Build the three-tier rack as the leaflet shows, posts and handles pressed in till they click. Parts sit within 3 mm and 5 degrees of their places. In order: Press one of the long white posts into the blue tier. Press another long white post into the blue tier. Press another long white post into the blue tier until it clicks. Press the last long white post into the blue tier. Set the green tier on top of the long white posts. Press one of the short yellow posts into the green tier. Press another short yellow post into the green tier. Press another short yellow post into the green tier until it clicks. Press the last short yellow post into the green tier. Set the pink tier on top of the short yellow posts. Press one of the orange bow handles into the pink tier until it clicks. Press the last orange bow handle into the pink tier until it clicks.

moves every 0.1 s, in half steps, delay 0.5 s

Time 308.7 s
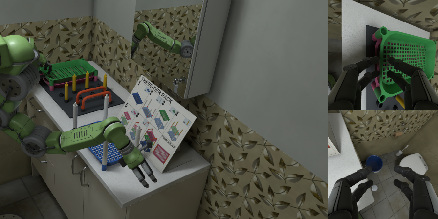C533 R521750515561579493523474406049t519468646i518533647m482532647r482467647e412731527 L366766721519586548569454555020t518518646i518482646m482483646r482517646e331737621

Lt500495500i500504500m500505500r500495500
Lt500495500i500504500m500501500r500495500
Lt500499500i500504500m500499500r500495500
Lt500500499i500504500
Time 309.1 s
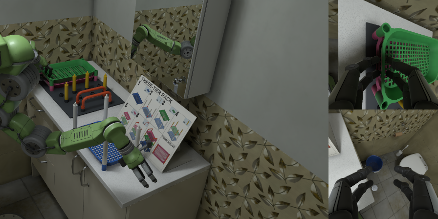C533 R521750515561579493523474406049t519468646i518533647m482532647r482467647e412731527 L366769721519585549569453555010t518511647i518486646m482488647r482512647e331738620

Lt500497499i500501500m500503499r500498499
Lt500479489i500525486m500528485r500474484
Lt500465476i500544465m500547464r500456463
Lt500459465i500551447m500553446r500449445
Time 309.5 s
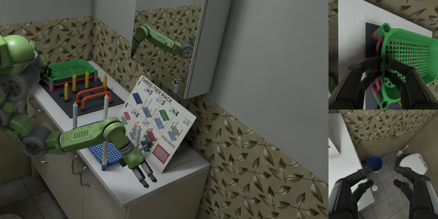C533 R521750515561579493523474406049t519468646i518533647m482532647r482467647e412731527 L366768721519585549569453555002t518508647i518490647m482488647r482507647e331738620

Li500551448
L500494498502498498500i500550450m500552448r500450446
L500482498m500551449
L500466498500500500500
L506448499500504500500
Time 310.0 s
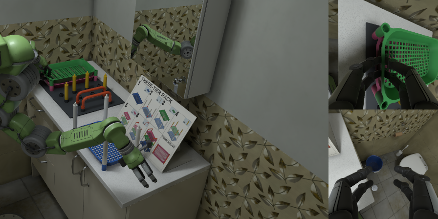C533 R521750515561579493523474406049t519468646i518533647m482532647r482467647e412731527 L366769721519585548569453555000t518505646i518492645m482491646r482504646e331738620

L514432499498506500500
L527416503496512503500
L539408502497518505500
L544406497495524505500
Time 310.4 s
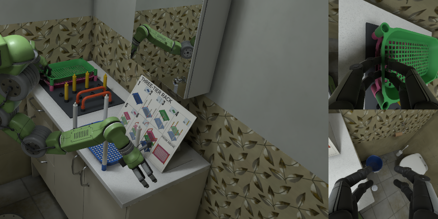C533 R521750515561579493523474406049t519468646i518533647m482532647r482467647e412731527 L366766721519585549569453555000t518505646i518493645m482492645r482504645e331737621

L545410493493530506500
L540422488493534506500
L536436485493536506500
L531448483493538504500
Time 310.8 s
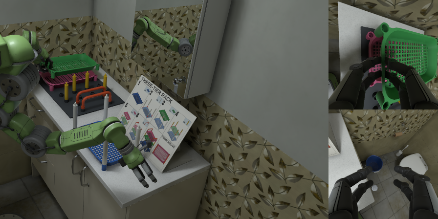C533 R521750515561579493523474406049t519468646i518533647m482532647r482467647e412731527 L372749721521587545575456550000t518505646i518493645m482492645r482504645e335730628

L529452482495538503500
L527456482494538501500
L529458480494538501500
L530460476496536499500
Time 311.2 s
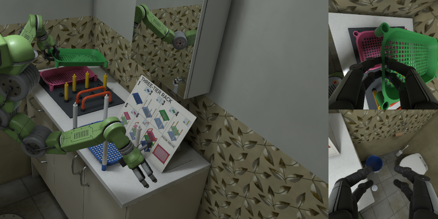C533 R521750515561579493523474406049t519468646i518533647m482532647r482467647e412731527 L380734719525590536585462536000t518505645i518493645m482492645r482504645e340718637

L534462466495536497500
L539468453495538497500
L546476437497538496500
L553486422497534495500
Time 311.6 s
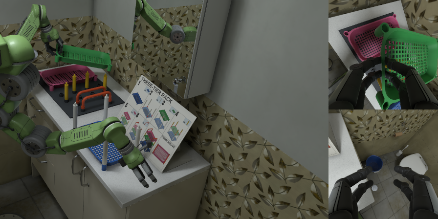C533 R521750515561579493523474406049t519468646i518533647m482532647r482467647e412731527 L387725716531592524593466512000t518505645i518493645m482492645r482504645e343708642

L556494413497530495500
L555500411497526495500
L553504410499524494500
L553506410499522494500
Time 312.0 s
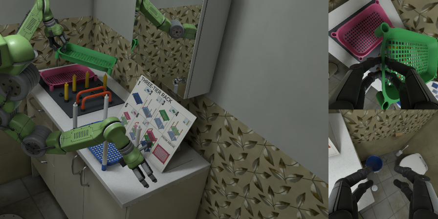C533 R521750515561579493523474406049t519468646i518533647m482532647r482467647e412731527 L396718707536593511593465487000t518505645i518493645m482492645r482504645e345702641

L553506410497522495500
L553506410496522493500
L553508410498522492500
L553506410498522492500
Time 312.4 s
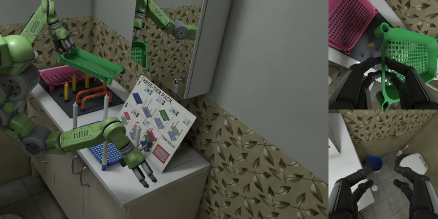C533 R521750515561579493523474406049t519468646i518533647m482532647r482467647e412731527 L408717689540592502587462468000t518505645i518493645m482492645r482504645e349704632

L551506410498522492500
L551506410498522492500
L551506410498522492500
L553506410498522490500m500551450r500450445
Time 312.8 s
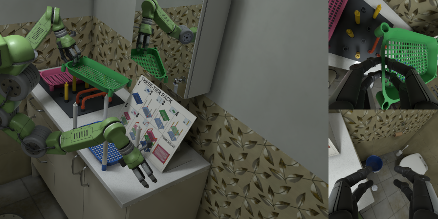C533 R521750515561579493523474406049t519468646i518533647m482532647r482467647e412731527 L420719669543590495579459455000t518505645i518493645m482492645r482504645e352708624

L551506412498520490500
L548510417500520490500
L542514426500518490500
L525524452498512492500
